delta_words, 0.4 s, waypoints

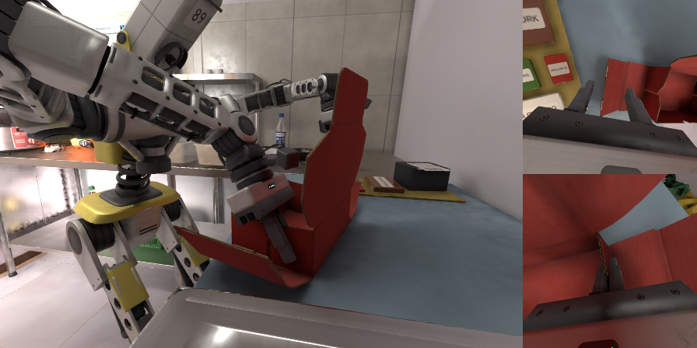R 47 217 363, 44 86 -27, -53 1 -85, 2. L 226 120 707, 15 94 -31, -57 -17 -81, 55. Base. Camera 249, 0 24 97, 100 -1 0

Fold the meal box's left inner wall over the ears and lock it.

R left 1 down 11 near 2 tipnear 2 tipright 2 close 2 L left 23 down 60 near 21 tipaway 5 ccw 2 open 9 B500500500
